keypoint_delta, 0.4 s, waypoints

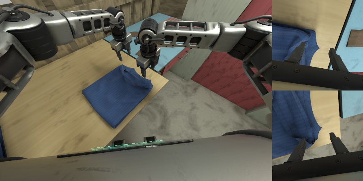R 67 356 356, 12 98 13, 68 -18 71, 62. L -70 356 488, 7 98 18, 68 -18 71, 62. Base. Head -6 57. Camera 1261, 0 84 54, 100 0 0

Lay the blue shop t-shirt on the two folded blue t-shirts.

R368488441491498489492507490 L342488463502507479502498477 B500500500 E500499
